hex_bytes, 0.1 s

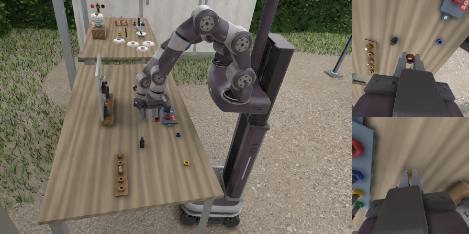R -121 784 1064, 0 100 1, -69 0 -72, 10. L -39 661 883, -1 100 -1, 94 1 34, 22. Base. Camera 815, 5 59 81, 100 -8 0

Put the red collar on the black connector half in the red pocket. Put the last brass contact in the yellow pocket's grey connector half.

7B779A7348017FF8A2FEA8E38B77FD7F2809760FFE800800800
